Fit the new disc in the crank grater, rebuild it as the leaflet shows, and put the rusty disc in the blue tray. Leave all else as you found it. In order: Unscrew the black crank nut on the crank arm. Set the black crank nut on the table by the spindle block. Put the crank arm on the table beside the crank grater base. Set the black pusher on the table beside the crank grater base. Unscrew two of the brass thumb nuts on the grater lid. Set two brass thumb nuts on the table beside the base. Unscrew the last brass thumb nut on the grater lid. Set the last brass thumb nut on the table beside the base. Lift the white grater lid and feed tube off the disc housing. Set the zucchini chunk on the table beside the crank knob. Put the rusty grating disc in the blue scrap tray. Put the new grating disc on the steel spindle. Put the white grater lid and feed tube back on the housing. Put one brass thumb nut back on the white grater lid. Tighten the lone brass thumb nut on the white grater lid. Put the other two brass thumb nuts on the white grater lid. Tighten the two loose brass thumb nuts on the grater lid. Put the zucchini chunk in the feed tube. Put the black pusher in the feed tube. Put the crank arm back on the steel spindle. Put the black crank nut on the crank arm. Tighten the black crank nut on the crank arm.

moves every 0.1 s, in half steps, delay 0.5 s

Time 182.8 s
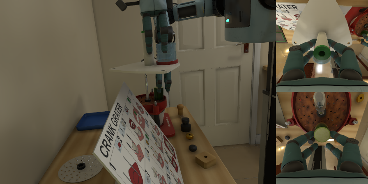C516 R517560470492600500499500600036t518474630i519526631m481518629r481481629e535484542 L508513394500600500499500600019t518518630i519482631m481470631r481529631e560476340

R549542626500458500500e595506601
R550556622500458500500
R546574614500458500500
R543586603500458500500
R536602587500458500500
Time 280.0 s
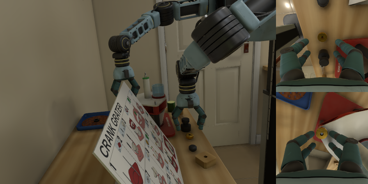C516 R479566465500600500583500555036t518474631i519526631m481526631r481474631e530484517 L537593440500600500400500510066t518541631i519459631m481459631r481541631e542508371

R496498526500344500500
R490498521500344500500
R487498519500344500500
R483498515500344500500
R481500511500344500500
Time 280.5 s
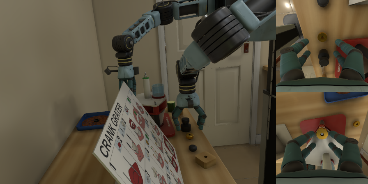C516 R481566469500600500492500600036t518474631i519526631m481526631r481474631e530484522 L537593440500600500400500510066t518541631i519459631m481459631r481541631e542508371

R480500505500344500500
R480500503500352500500
R486498499500390500500
R492498499
hold
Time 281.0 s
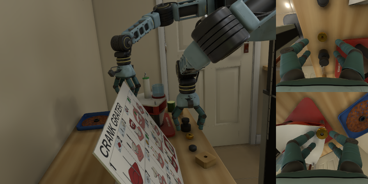C516 R478566473500600500409500542036t518474631i519526631m481526631r481474631e530486524 L537593440500600500400500510066t518541631i519459631m481459631r481541631e542508371

hold
hold
hold
Rt500510500i500495500m500494500r500505500
hold
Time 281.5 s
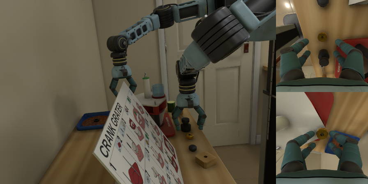C516 R475566473500600500406500466036t518474631i519526631m481526631r481474631e530488521 L537593440500600500400500510066t518541631i519459631m481459631r481541631e542508371

Rt500505500i500495500m500494500r500505500
Rt500499500i500499500m500494500r500505500
Rr500505500
Rt500505498i500494498m500495498r500504498
Rt500511497i500486496m500489496r500510496
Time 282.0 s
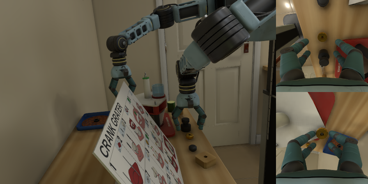C516 R475566474500600500407500464027t518479631i519523631m481522631r481477631e530488521 L537593440500600500400500510066t518541631i519459631m481459631r481541631e542508371

Rt500515495i500480493m500484493r500516493
R508498501500524500500t500515495i500480492m500486493
R514498501500570500500m500492496
R522498500500614500500r500505498e501486512
R526498498500642502500
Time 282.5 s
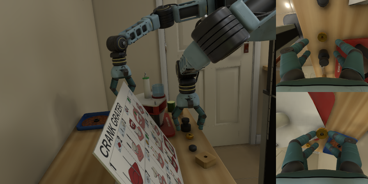C516 R475566474500600500407500465026t518480631i519521631m481514630r481485629e530488521 L537593440500600500400500510066t518541631i519459631m481459631r481541631e542508371

R526498494500654500500i500480493
R525498490500658500500
R521498483500660500500
R517498481500660500500
R514498477500658500500
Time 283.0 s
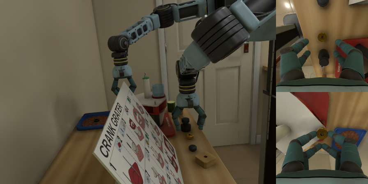C516 R477567474500600500401500511024t518481631i519521631m481506626r481493626e530486523 L537593441500600499400500510066t518541631i519459631m481459631r481541631e542508371

R508500476500658500500e498494476
R504500476500658500500
R498498476500658500500
R493498479500660500500
R489498481500660500500
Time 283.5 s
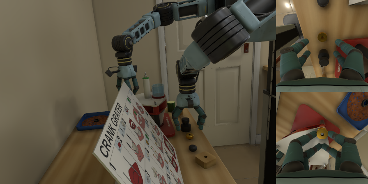C516 R481567471500600500462500593024t518481631i519521631m481506626r481493626e530485523 L537593440500600500400500510066t518541631i519459631m481459631r481541631e542508371

R485500485500660500500
R483500489500658500500
R480498493500658502500
R480498499500658502500
R480498503500658500500
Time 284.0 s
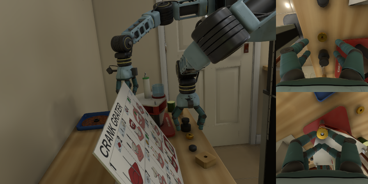C516 R480567466501600500564500577024t518481631i519521631m481506626r481493626e530484518 L537593440500600500400500510066t518541631i519459631m481459631r481541631e542508371

R481498509500658500500
R483498513500658500500
R487498517500660500500e499498486
R491500517500642500500
R506498498500480500500
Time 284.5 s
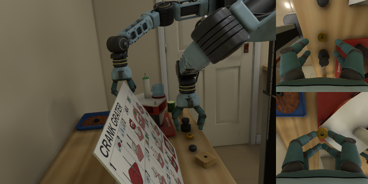C516 R475567464500600500598500481023t518481631i519520631m481506626r481493626e530485512 L537593440500600500400500510066t518541631i519459631m481459631r481541631e542508371

hold
hold
hold
hold
R500498504500532500500
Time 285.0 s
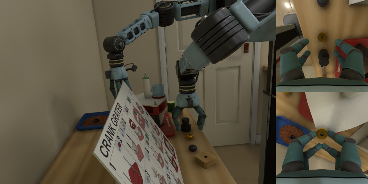C516 R472567467500600499547499412024t517481631i519520631m481506626r481493626e530485511 L537593441500600499400500510066t518541631i519459631m481459631r481541631e542508370

R497498508500560500500
R497498508500562500500
hold
hold
hold
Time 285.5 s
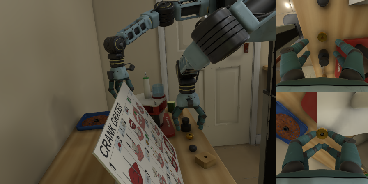C516 R473567466500600500571499430023t519481631i519520631m481506626r481493626e530485511 L537593440500600499400500510066t518541631i519459631m481459631r481541631e542508370

hold
hold
Rt501507498i500490497m500498499r500502499
Rt500499500i500499500m500499500r500499500
Rt500498500i500502500m500502500r500498500
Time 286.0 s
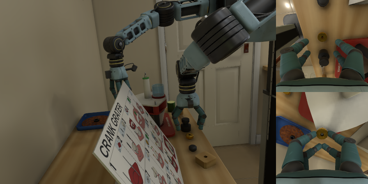C516 R472567467500600500551499414023t518481631i519520631m481506626r481493626e530485511 L537593441500600499400500510066t518541631i519459631m481459631r481541631e542508370

Rt500496500i500504500m500504500r500496500
Rt500491500i500510500m500515502r500487502
Rt501491500i500508500m500517504r500484504
Rt501496500i500504500m500516503r500485503
Rm500510502r500490502
Rm500506501r500494501
Rm500504501
hold
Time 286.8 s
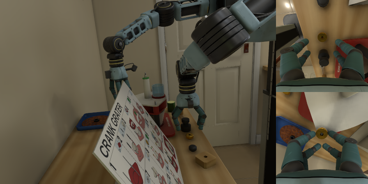C516 R472567467500600500550499414038t518473631i519527631m481514628r481485628e530485511 L537593440500600500400500510066t518541631i519459631m481459631r481541631e542508370

hold
R504480502r500499500
R504460502500498502500
R504448506500484502500
R505448512500466500500
R508460525500440500500
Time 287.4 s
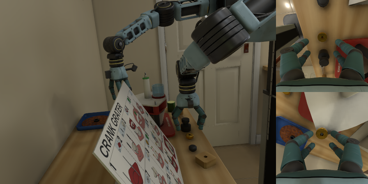C516 R472567467500600500550499413042t519471631i519529631m481528631r481472631e530485511 L537593440500600500400500510066t518541631i519459631m481459631r481541631e542508370

R511470539500418500500
R515482547500404500500
R514490553500398500500
R514498555500396500500
R516502557500396500500
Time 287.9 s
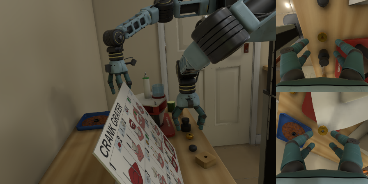C516 R472559468500600500562500422042t519471631i519529631m481529631r481471631e529480515 L537593440500600500400500510066t518541631i519459631m481459631r481541631e542508370

R516504555500396500500
R516506555500396500500
R516510555500394500500
R516512555500394500500
R514514555500394500500
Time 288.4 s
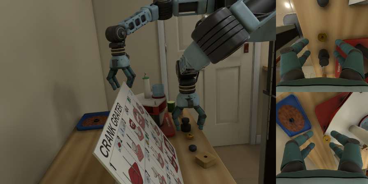C516 R475557478500600499598500478042t519471631i519529631m481529631r481471631e531477526 L537593440500600500400500510066t518541631i519459631m481459631r481541631e542508370

R514516553500396500500
R514518551500396500500
R514520551500396500500
R515522549500394500500
R514524551500394500500
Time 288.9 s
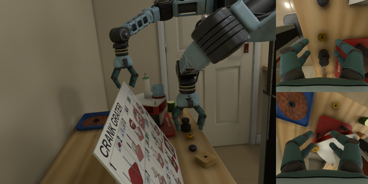C516 R477559489500600499588500547042t519471631i519529631m481529631r481471631e533478536 L537593440500600500400500510066t518541631i519459631m481459631r481541631e542508370

R515526549500394500500
R513526547500396502500
R513530545500396502500e512508523
R513532545500396500500e511514519
R511534543500394500500e511514517
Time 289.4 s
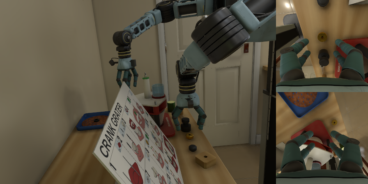C516 R480563499501600499535501594042t519471631i519529631m481529631r481471631e536481544 L537593441500600500400500510066t518541631i519459631m481459631r481541631e542508370

R511536541500394500500e507518513
R511540537500394500500
R512542535500394502500
R510546531500394502500
R510548527500396502500
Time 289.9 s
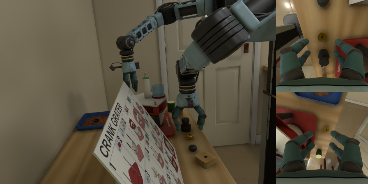C516 R482569509501600499465501594042t519471631i519529631m481529631r481471631e539484549 L537593441500600499400500510066t518541631i519459631m481459631r481541631e542508370

R508550523500396500500
R507550519502396500500
R505550512502396500500
R505550508500402500500
R504548504500428500500
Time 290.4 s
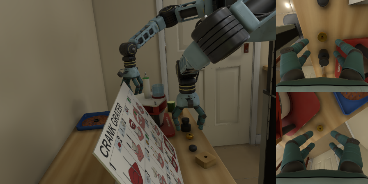C516 R483578515501600500412501548042t519471631i519529631m481529631r481471631e541488552 L537593441500600499400500510066t518541631i519459631m481459631r481541631e542508370

R502542500500456502500
R502530498
R502516498500492502500
hold
hold
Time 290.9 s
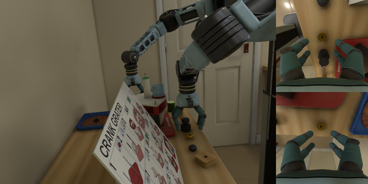C516 R484588518501600500401501483042t519471631i519529631m481529631r481471631e541493550 L537593441500600499400500510066t518541631i519459631m481459631r481541631e542508371

hold
hold
hold
hold
hold
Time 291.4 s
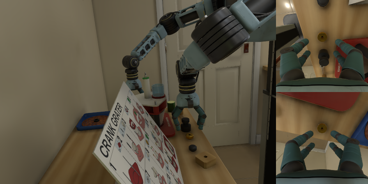C516 R484592518500600500403500474042t519471631i519529631m481529631r481471631e541496549 L537593441500600499400500510066t518541631i519459631m481459631r481541631e542508371

R502498498
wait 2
R502512496 L500514498t501488500i500512500m500512500r500488500
R502528494 L500528498t500497500i500506500m500505500r500494500
R502538494 L500536498t500490499i500517498m500517498r500483498
R502540496 L500536498t500495500i500505500m500505500r500495500
R502534498500500500500 L502530500i500503500m500504500r500497500
R502526498 L502524500t500492498i500510498m500511498r500490498
R502514498 Lt500499500i500499500m500500501r500501500
R502506498 L502508498i500498501m500498501r500502501
Li500495501m500495501
hold
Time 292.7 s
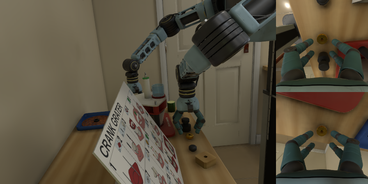C516 R484598517500600500403500474042t519471631i519529631m481529631r481471631e540500546 L537598440501600499400501510042t518530631i519472631m481471631r481528630e543511372

hold
Rt500506500i500494500m500494500r500505501 Lt500494500i500506500m500507500r500494500
Rt500512500i500488500m500488500r500511501 Lt500488500i500512500m500512500r500488500
Rt500512500i500488500m500488500r500512500 Lt500489500i500512500m500511500
Rt500503499i500494499m500495499r500505499 Lt500496499i500505499m500506499r500494499
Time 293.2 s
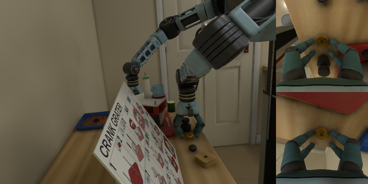C516 R484601517500600500403500474042t519471631i519529631m481529631r481471631e540501545 L537601440500600499400500510041t518529631i519471631m481472631r481528631e543512372

Rt500505497i500489495m500492496r500508496 Lt500494497i500511496m500510496r500490496
Rt500510496i500482493m500486494r500513494 Lt500489495i500518493m500515493r500485493
Rt500511496i500482493m500487494r500514494 Lt500488496i500519493m500514494r500486494
Rt500514496i500481493m500489496r500512496 Lt500487496i500520493m500511496r500489496
Ri500480493 Li500521492m500506498r500494498
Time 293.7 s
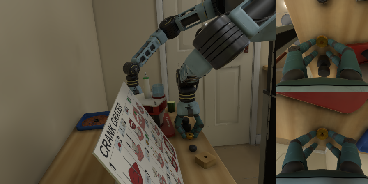C516 R484601517500600500403500474026t519479632i519522632m481518631r481482631e540501545 L537601440500600499400500510026t518520632i519478632m481482631r481518631e543512372

Rr500505499
hold
hold
R502480500500498500500 L502482500502496500500
R504460498500496500500 L502460500502488500500
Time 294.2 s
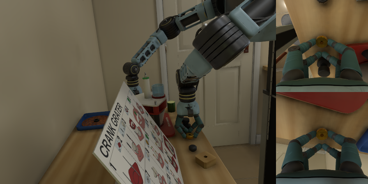C516 R484601517500600500403500474024t519480630i519520631m481506626r481494626e540501545 L537601440500600499400500510023t518519630i519479631m481494627r481506627e543512372

R506424494500486500500 L506424500500466502500
R513396489500476500500e503436536 L510394503500440502500
R522372477500466500500 L512368507500418502500e496466476
R534364466500460500500 L507354509500402500500e491460481
R545364453500458498500 L483354513500396500500
R556370442500456498500 L453364515500394500500
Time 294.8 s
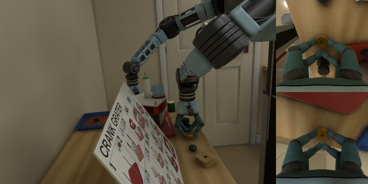C516 R484598517500600500404500473024t519481630i519521631m481506626r481494627e540498547 L537598441500600500400500506023t518519630i519479631m481494627r481506627e543511371

R565382430500456498500 L415386518500394500500
R572398423500458498500 L384408518500392500500
R572430423500462498500 L367436517500394500500
R563462432500470498500 L361460512500398500500
R545498453500478498500 L375484509502412500500
